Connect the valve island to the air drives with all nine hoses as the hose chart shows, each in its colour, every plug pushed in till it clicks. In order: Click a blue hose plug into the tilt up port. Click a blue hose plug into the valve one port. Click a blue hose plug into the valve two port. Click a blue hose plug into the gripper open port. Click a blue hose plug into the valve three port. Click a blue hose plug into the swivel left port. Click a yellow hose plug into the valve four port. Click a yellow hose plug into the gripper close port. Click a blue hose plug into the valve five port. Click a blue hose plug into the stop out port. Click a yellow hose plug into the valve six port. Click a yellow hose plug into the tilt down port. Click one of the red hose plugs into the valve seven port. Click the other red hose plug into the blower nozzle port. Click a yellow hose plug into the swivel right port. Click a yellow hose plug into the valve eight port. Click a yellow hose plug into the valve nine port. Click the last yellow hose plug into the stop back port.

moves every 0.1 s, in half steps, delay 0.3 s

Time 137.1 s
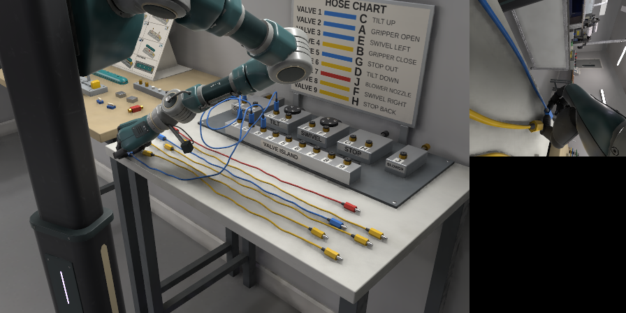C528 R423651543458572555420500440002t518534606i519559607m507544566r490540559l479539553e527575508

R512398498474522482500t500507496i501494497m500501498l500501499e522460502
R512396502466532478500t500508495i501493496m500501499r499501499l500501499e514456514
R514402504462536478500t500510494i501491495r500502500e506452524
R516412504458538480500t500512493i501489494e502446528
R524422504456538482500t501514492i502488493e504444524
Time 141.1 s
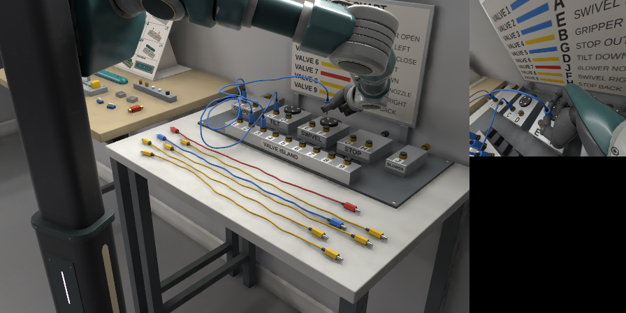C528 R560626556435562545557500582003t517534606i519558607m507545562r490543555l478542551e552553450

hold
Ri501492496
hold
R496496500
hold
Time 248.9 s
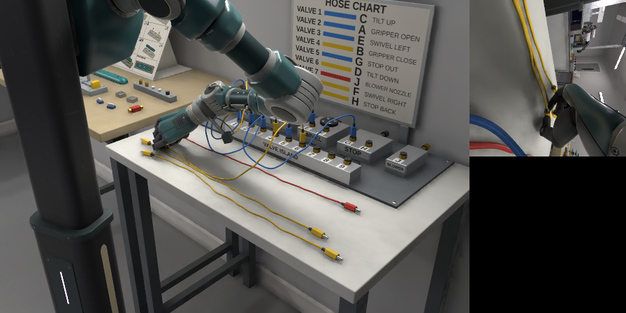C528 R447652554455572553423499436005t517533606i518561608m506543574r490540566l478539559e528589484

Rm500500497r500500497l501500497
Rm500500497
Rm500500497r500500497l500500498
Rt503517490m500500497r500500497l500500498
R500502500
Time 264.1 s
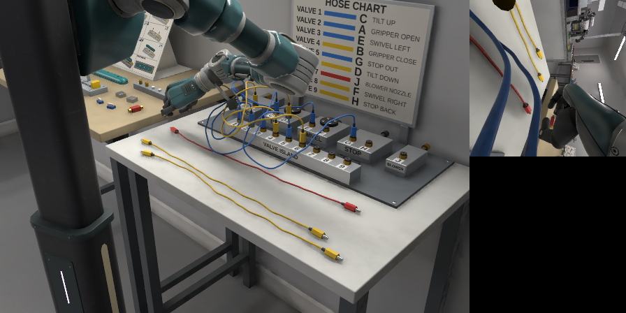C528 R452638579459572557419500441011t517529607i518565607m506544574r490540566l478539560e528580500

R498516500
R496532500
R494542500
R494540500
R498534500
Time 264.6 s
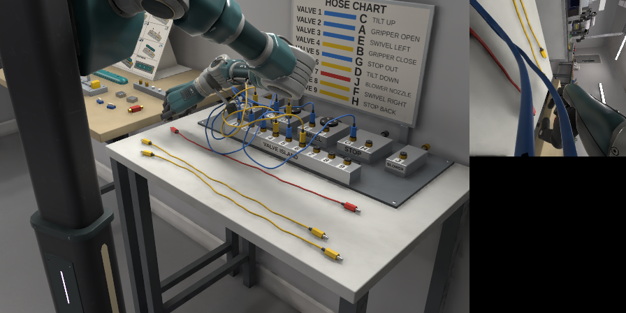C528 R452642579459572556419500442011t517529607i518565607m506544574r490540566l478539560e527582500

R498524498
hold
R498502500
R498500500500498498500
hold
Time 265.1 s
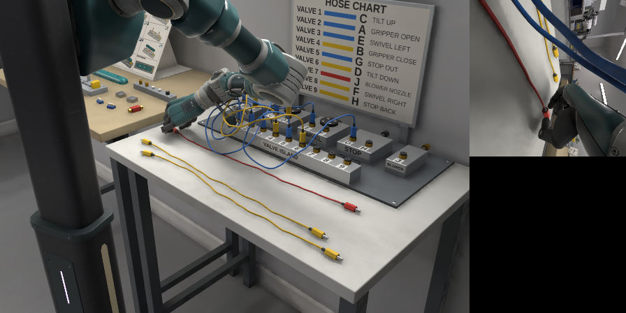C528 R451650579459572556419500442011t517529607i518565607m506544574r490540566l478539560e522586501

hold
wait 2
R498504500
R498510500
R498510498
hold
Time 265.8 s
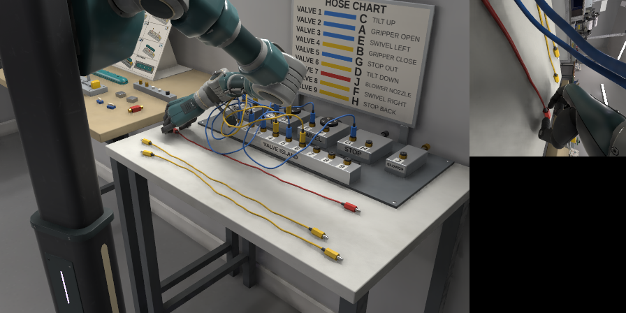C528 R451651579459572556419500441011t517529607i518565607m506544574r490540566l478539560e522586501

R498506498t500505500i500496500
R498506498500500500500
R498508498
Ri501496501
Rt501501500
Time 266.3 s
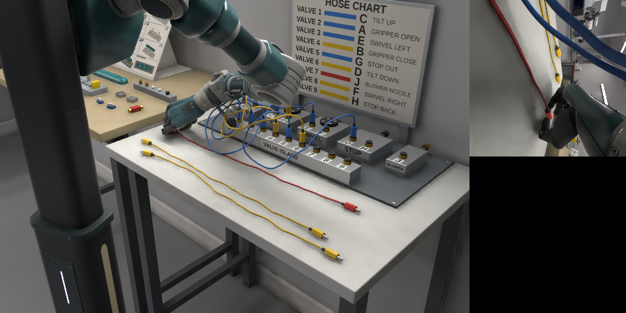C528 R451652579459572556419500441010t517529606i518564607m506544574r490540566l478539560e522586501

R500510500t501502500i501496501
Rt501498500i500499500
R502510500t501505497i501494497m500500499r500501498l501500499
Rt502512493i502488493m500500497r500500497l501500497
Rt502516491i503484491
R500506498i503485492m500500497r500500497l501500497
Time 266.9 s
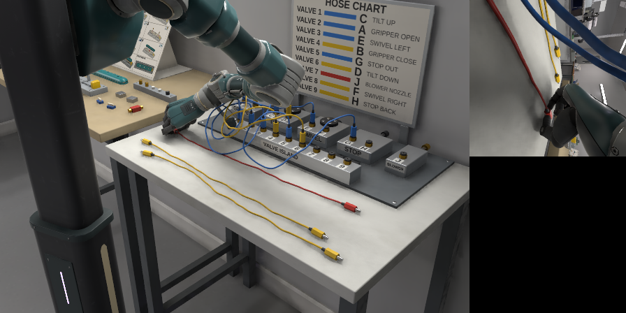C528 R451652579459572556419500441004t517534606i518561607m506544574r490540566l478539560e521587501

Rt503515492i503485493m500500497r500500497l501500497
Rm500500497
Rt502515492m500500497r500500497l500500498
Ri503485492m500500497l500500498
R500492498
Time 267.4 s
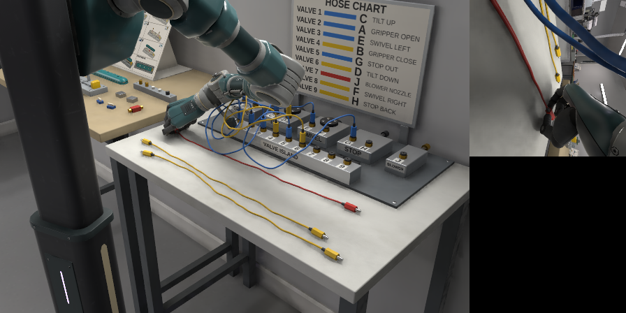C528 R451652579459572556419500441000t518536605i519559606m506544570r490540562l479539556e521586501

R500468496m500500497r500501498l500501498
R502434494t501513493i502486492m500500497r500501498
R508410490t501508496i502490495r500501498
R516396488498500498500t500504498i499494497m500501498r500501498l500501499
R522388486490500492500t501506497i497492496
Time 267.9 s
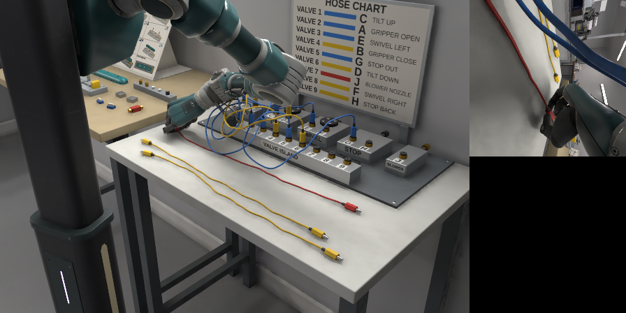C528 R451649579459572556419500441000t518536605i519559607m506544566r490540559l479539553e523585501

R524384480482500486500t502509495i500491494m500501499r499501499l500501499
R526388472474500480500t502512494i502489494r499502499l500501499
R526400456468506476500t502513493i502488493
R525418434464512474500t502515492i502486492
R523442420462520476500i502485491
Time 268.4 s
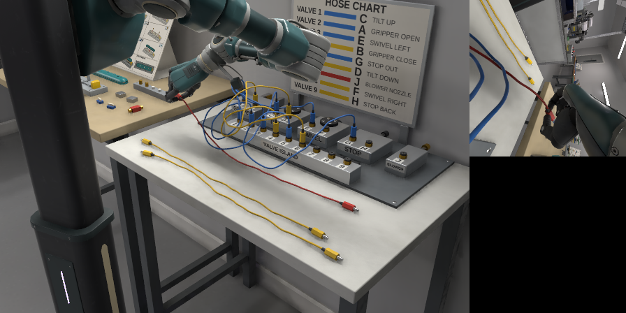C528 R457622575463578551419501441001t517535605i519558607m506545562r490541556l478541551e535571501

R517464416462530478500t502517491i504484490
R511482418462538482500
R507492422462540484500
R505496428460540486500
R505496432462542490500
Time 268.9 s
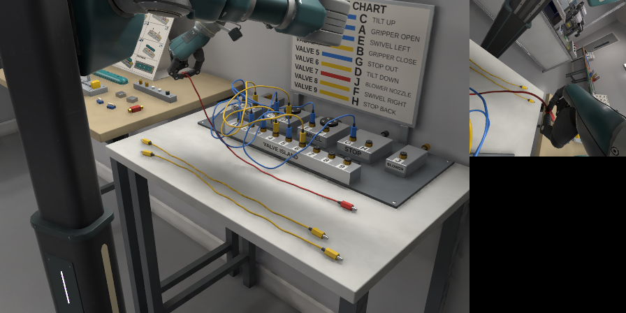C528 R464603557487596526412501453000t518536605i518558607m506545562r490543556l478542550e544554499

R507496434462542494500
R509498436462542496500
R514498440462544498500t501514492i503485491
R520498444464544502500t500510495i502489494
R530500450466544506500t500506497i501492496
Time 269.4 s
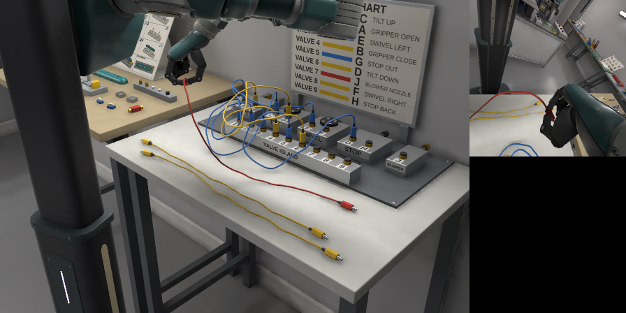C528 R467602537501600493401500489000t518537605i518558607m506545562r490543556l478542550e549549491

R542502458466544508500
R552502470468546510500t501507497
R560502482470546512500
R564504489472546514500
R568504499474546516500
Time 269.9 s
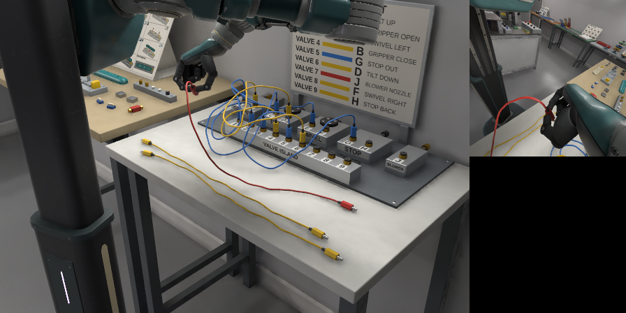C528 R475601521488592462404499530001t517536606i518558607m506545562r490543556l478542550e554547472

R572504505476548518500
R576504507478548518500
R578506505482548518500
R580506505484550520500
R582506503490552518500
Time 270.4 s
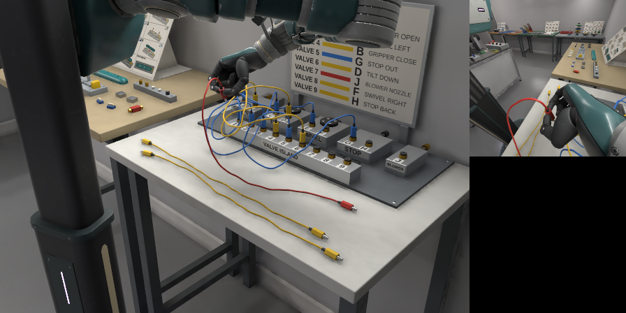C528 R492601519456576453426499568002t517535606i518558607m506545562r490543556l478542550e554543453

R586506501494554510500
R590506501498554504500t501509496i502491495
R594504501500556502500t501508497i502492496
R598508501500556500500
R602516499500556498500t501510495i502490494
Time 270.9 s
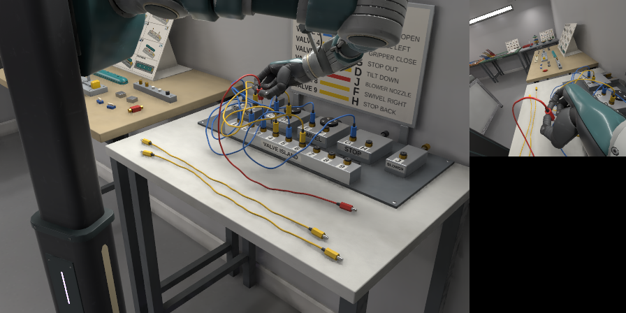C528 R511602521428563470461499592002t517535606i518558607m506545562r490543556l478542550e552538440

R602530495500552500500t501508496i501491495
R598548489500548500500t501510495i501489494
R582564487500536500500t501512494i501488493
R558574484t502514493i503486492
R538570486500504498500t502516492i503485491
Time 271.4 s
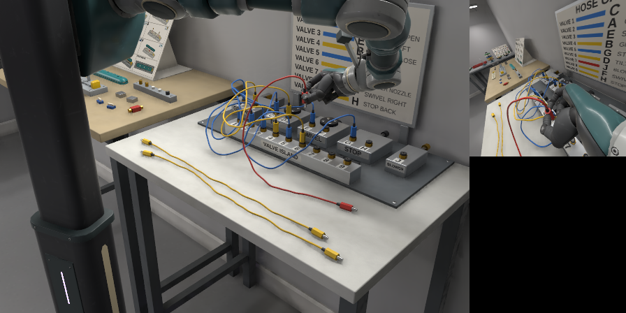C528 R542607522422561513516500599001t517536606i519558607m506545562r490543556l478542550e550533431

R522558488t502517490i504483489
R510536490
R502514494t502515492i503485490e504508516
Rt501510495i502488493
Rt501507497i502492495
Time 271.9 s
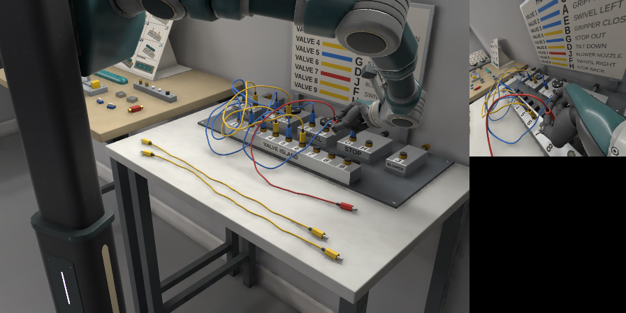C528 R557623519425562525532500595001t518536606i518558608m506545562r490543556l478542550e551540437

R496500498500500500500t500507497
hold
hold
hold
R480502506502500502500
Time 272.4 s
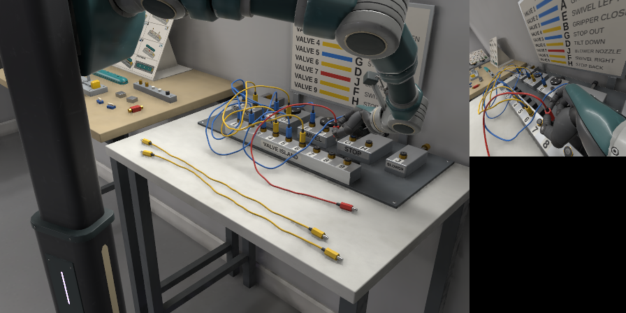C528 R558626519426562525532500595001t518536606i518558607m506545562r490543556l478542550e551541438

R464506510504500504500
R454512512506500506500
R456514512506500506500
R466516510
R478516506
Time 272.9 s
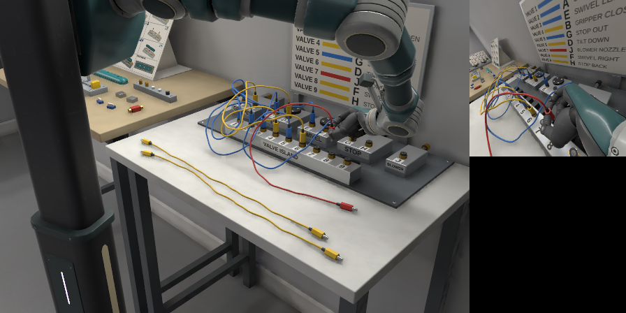C528 R555627520425560526532499595001t517535606i519558607m506545562r490543556l478542550e551541439

hold
hold
hold
hold
hold
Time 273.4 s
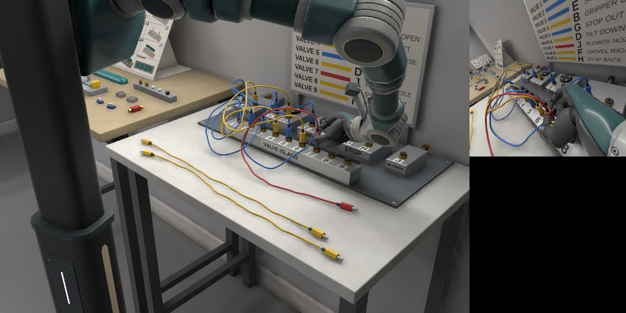C528 R548631522423557527532497595001t517535606i519558607m506545562r490543556l478542550e551544440

R496498500
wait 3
R498498498
R498500496
R496504496
R494508500
R494508504
R496508504
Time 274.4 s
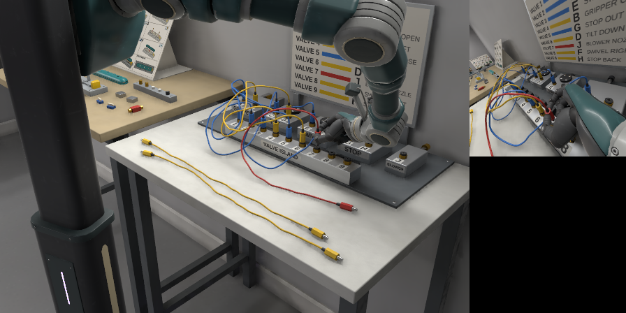C528 R548631522423558528532497595001t517535606i519558607m506545562r490543556l478542550e551544440

R498506502
R498508500
R500510498t501509496i501491496
R498510498t501511494i501490495
R498498500t501513493i501488493
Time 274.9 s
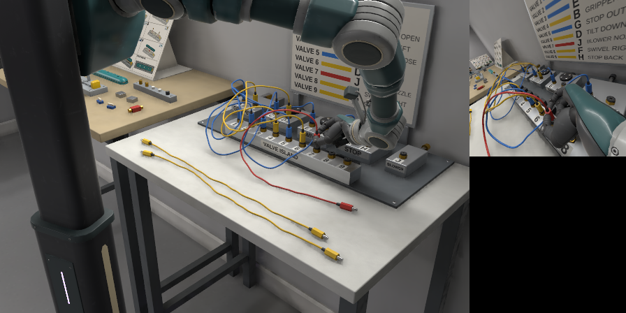C528 R548633523423557528532497595001t517535606i519558607m506545562r490543556l478542550e551546441

Rt501514492i502486492
R498498498
hold
hold
hold
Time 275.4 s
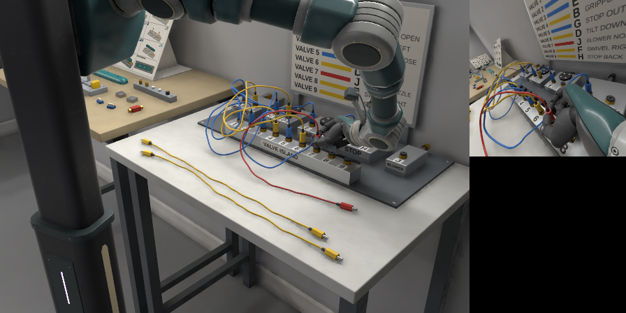C528 R548634523423558528532497595001t518536606i519558607m506545562r490543556l478542550e551547442

Rt501515492i500486492
R496498500504500496500t501517490i500484490
R496500498508500494500t502516491i501485491
R496506496t501512493i502488493
R498512496502500498500t501512494
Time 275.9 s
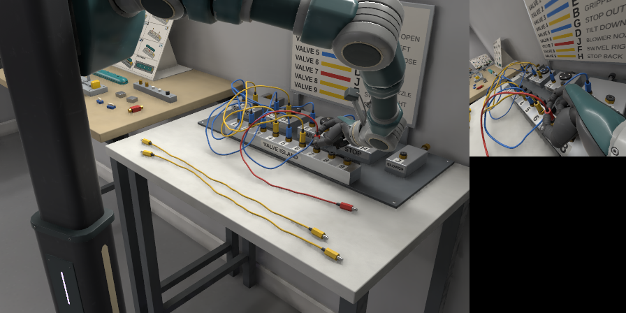C528 R548634522423558528532498595001t518536606i521558608m506545562r490543556l478542550e551547442

R498516494t501514493i503487492
R496520492t501516492i503485491
R496522492t501517491i504484490
R496522490t500517490i504482489
R496518492
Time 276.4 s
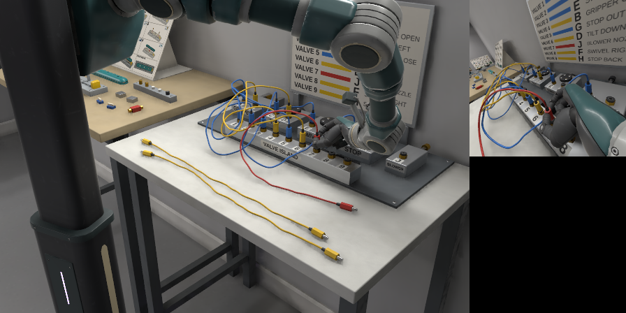C528 R548635523425559530532492594000t519536605i518558608m506545562r490543556l478542550e551547442

R496516494i504482489
hold
hold
R496508494t499514492i503484490m500500501r500500501l500500501
R496502494t498505497i502493495m500499505r500500503
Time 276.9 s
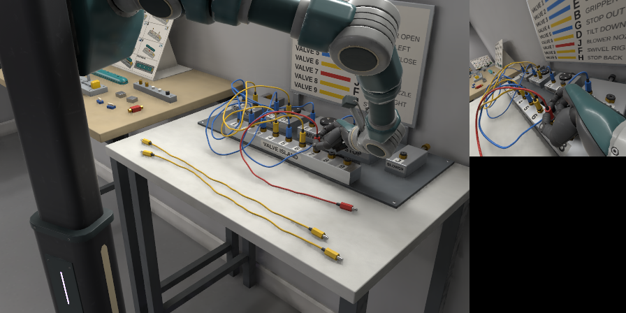C528 R548636522425558531532492594000t521537605i518559608m506545562r490543556l478542550e551549443

R494500494t497495501i499504499m500499506r500498507l501498504
Rt497491503i498508500m500498508r500498508l501498505
Rt497490503i498508500m500499507
Ri499507501m500500506r500499503
Rt500498500i500502500r500500502l500500502
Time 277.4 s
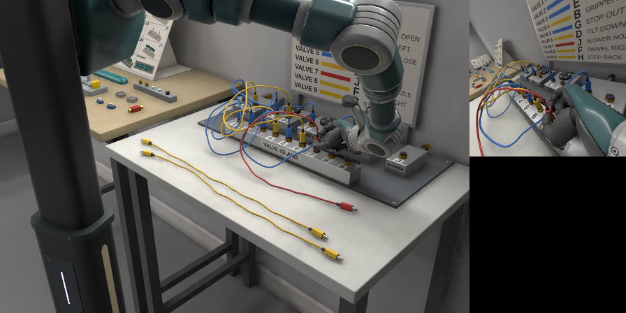C528 R548636522425559530532493594003t519535605i519561607m506544567r490542560l478540553e551548442

Rt500500499
R498498500i500498500r500500501l500500502
R502486496t500498500i500501500
R512464492t500498500l501500502
R516444482496502488500
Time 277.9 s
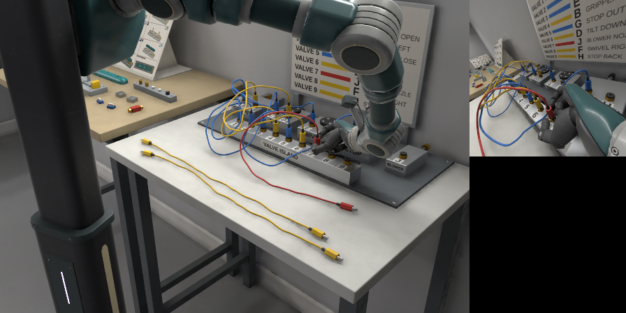C528 R547636522425559530532493595014t517527607i517568608m506543574r490541566l478540557e551548442

R514430472488506470500
R510428462484510456500
R504434456482510450500
R502448454480508450500t500501500i500499500
R504460452478508450500t500505498i500495498m500500499r500500499l500500499
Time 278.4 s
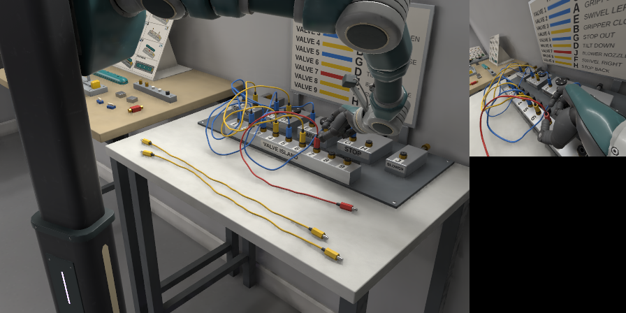C528 R551625517435570528534494594016t517525606i517569608m506543574r490540566l479540559e550537434

R504472448478510450500t500502500i500498500m500501500r500499500l500499500
R504484446478510450500t500504499i500496499m500500499r500500499
R504490446478508452500t501508498i501492497m500500497r500500497l500500498
R502494446478508452500t500499500i500499500m500500501r500501500l500500501
R502500446476508452500t501503499i501496499m500500499r500500499l500500499
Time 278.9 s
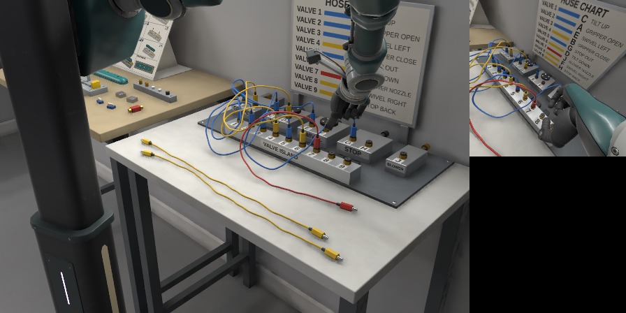C528 R554615505472595516539496592012t517528605i518566607m506544574r490540566l479539559e542513419

R504506446476508452500t500496502i499504502m500500502r500500502l500500502
R504516448476508452500e518500538
R504528452474508452500
R504544458472508452500
R502558462472508452500l501500500
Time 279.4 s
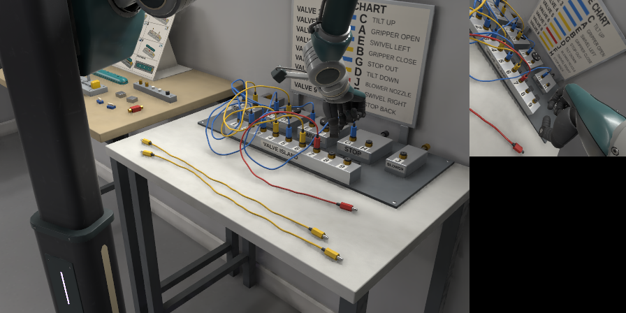C528 R557615488520598493545497589007t518531606i518563607m506543573r490540565l478539559e541496428

R500568462476506456500
R500574466480506466500
R500572472486506478500
R498560478
R498538486
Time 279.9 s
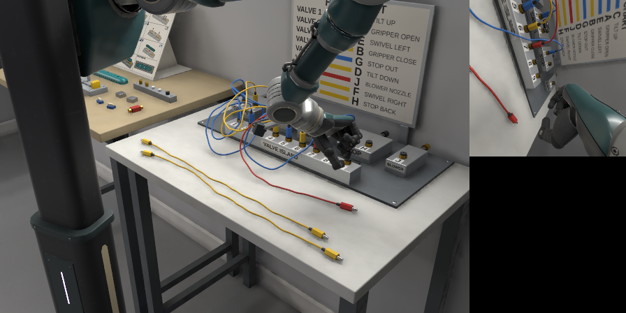C528 R559626476553579470549499587010t518529606i518565607m506543574r490540566l479539560e549519430

R498516494
hold
hold
hold
hold
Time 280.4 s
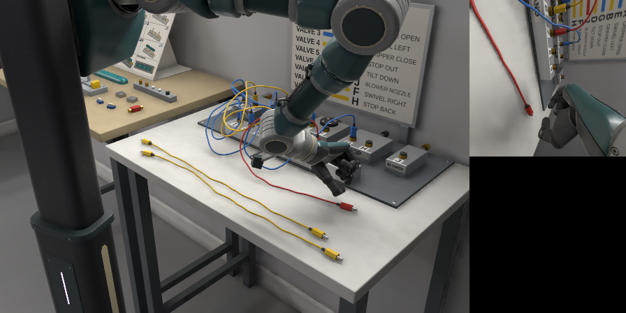C528 R560639471559572464552500586010t518529606i518565607m506543574r490540566l479539560e548536428

hold
R500500502
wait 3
R494516500500502500500
R492532498500504498500
R494542498500504498500
R494542498
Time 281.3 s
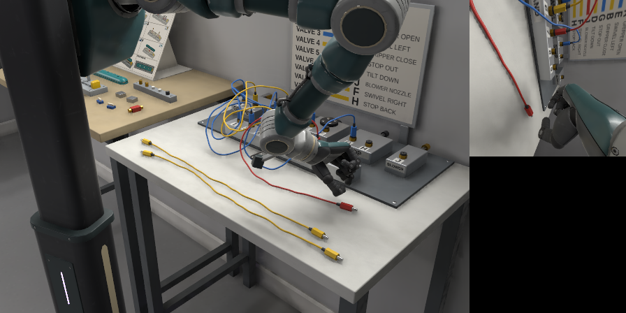C528 R560639471559572464552500586010t518529606i518565607m506543574r490540566l479539560e548536428

R496534500500502500500
R496524500
R498512500
hold
hold
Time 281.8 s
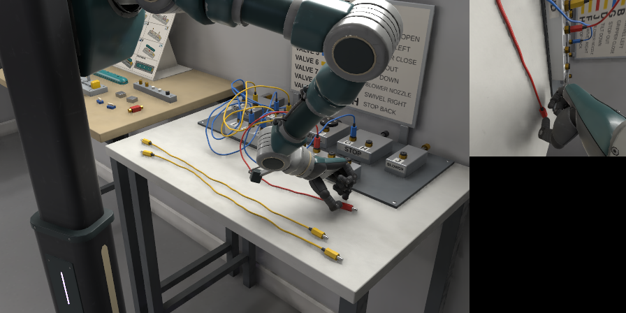C528 R559649471559572462554500584010t518529606i518565607m506543574r490540566l479539560e546547427

hold
R498506500
R498512500
R498512500
R498510500t500502500i500498500
R498508500t501504501i501496501
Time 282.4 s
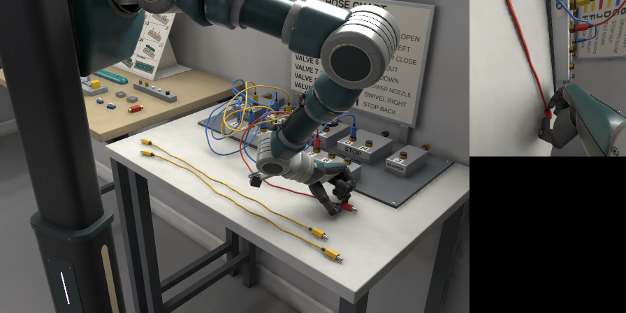C528 R559651471558572462554500584010t517529606i518565607m506543574r490540566l479539560e546549427

hold
R496506500t501503501i500496501
Ri500496501
Rt501502500i500495500
Rt501502500
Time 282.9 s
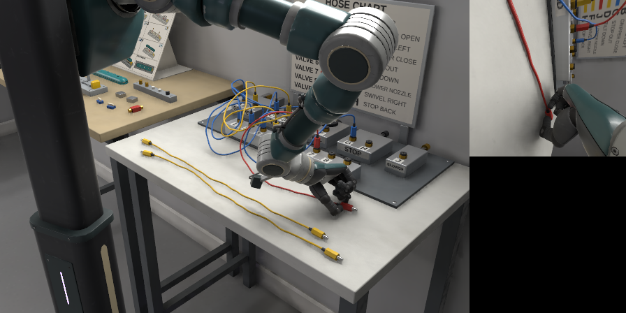C528 R559652471559572462554499584006t516533606i518563607m506543574r490540566l479539560e545550427

Rt501498500i500497500
Rt502505497i501494497m500500499r500500499l500500499
Rt502512494i502488494m500500497r500500497l500500497
R494506496t503517490i503484490
Ri503484491m500500497r500500497l501500497
Rt503516491i503484492m500500497r500500497l501501497
Rm500500497
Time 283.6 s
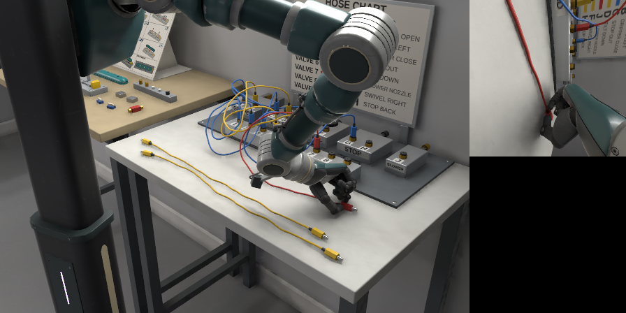C528 R560652471559572462554499584003t517534606i518560607m506543573r490540565l479539559e545550427

Rt502516491m500500497r500500497l500500498
Ri503484491m500500497r500501497l500500498
R496502496
R498480498m500500497r500501497l500501498
R500452500
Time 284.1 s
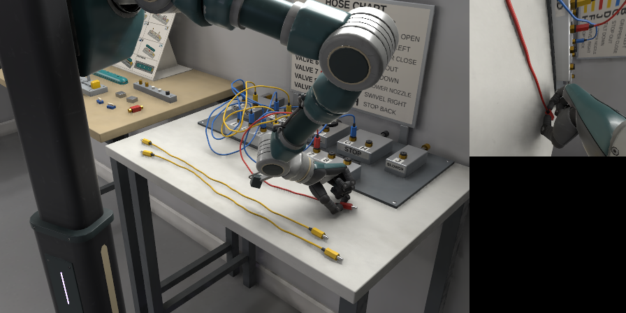C528 R559652471559572462554499584002t517535606i518560607m506544568r490540560l479540554e545550427

R508420508502502500500t502515491i503486492m500501497r500501498l500501498
R514404512504504506500t501511494i502490495
R518404516514506522500t501508495i502493496m500501498l500501499
R520410516524506538500t501510494i502491495m500501499r499501499
R522420514530506546500t500508495i501493496
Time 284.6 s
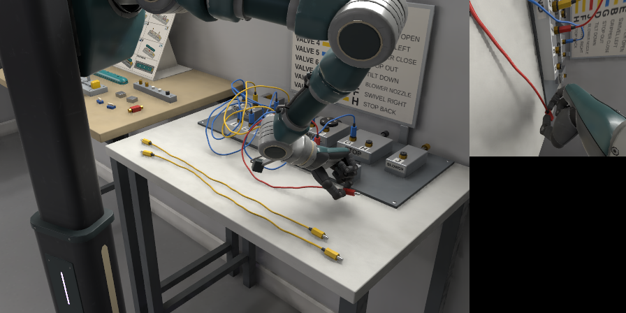C528 R560640472558573463555499583002t518535606i518559607m506544563r490542556l478541551e548541428

R522428512532506548500
R526436514532504548500t501510494i501491495r500501500
R530444514532504546500t501512493i502489494
R532454512530504544500t502513492i503488493
R532464514528504542500t502515491i503486493
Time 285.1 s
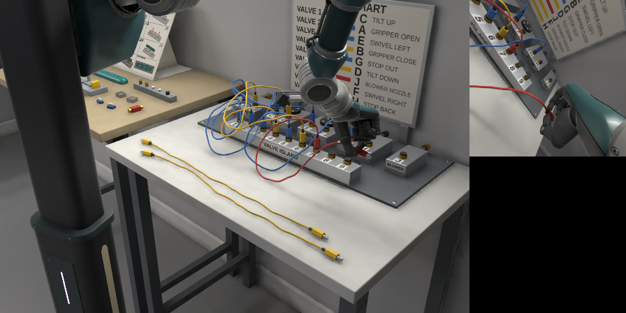C528 R566619477526595482559499580003t517535606i518559607m506545562r490543556l478542551e545501432

R534474516526504538500t502514492i502488493
R536482520528504538500t501509495i498492496r500500499
R538488524530504540500t501506497i499494497e502580456
R542492528532504542500i498494497
R548498530534504542500t502507496
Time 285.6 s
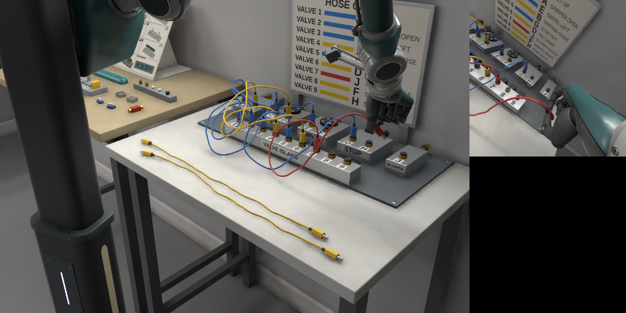C528 R574609482489599509563500578002t517536606i522558607m506545562r490543556l478542551e534497417

R552504530536504542500
R556510532536506542500t501509496i501492497
R562518536534506542500
R566524541530506534500
R568528547516506516500t501511495i502490495r500500501
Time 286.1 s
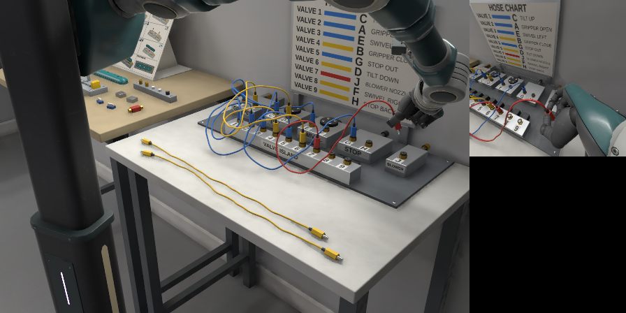C528 R586608490454580539566501575002t518535606i519558607m506545562r490543555l478542551e539518414

R562530550504504504500t502512493i503489493
R548524542t502514492i503487492
R532516530t502516491i502485491
R514506512
R502500502t502511494i502489494r500501499
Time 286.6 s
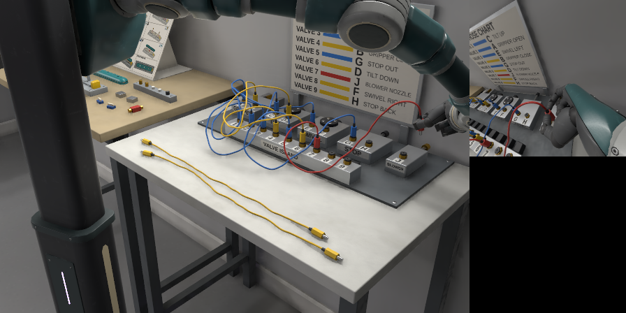C528 R604614502442561554568501573001t517536606i521558608m506545562r490543556l478542551e551538437

Rt501507497i501492496
R494498498500502500500
hold
hold
hold
